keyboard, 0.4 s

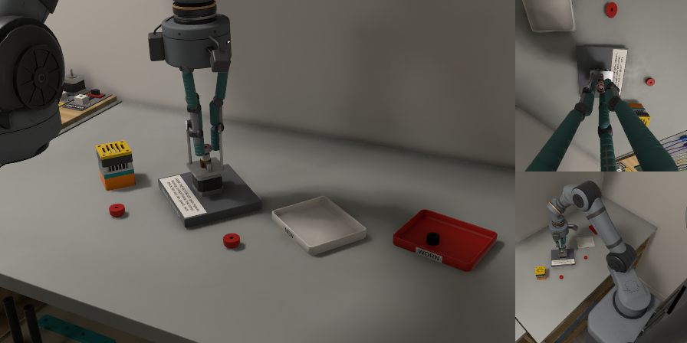R -98 432 950, 0 100 -1, -37 -1 -93, 20. Base. Camera 535, -1 46 89, 100 3 0

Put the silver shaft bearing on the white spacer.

> f6 x9
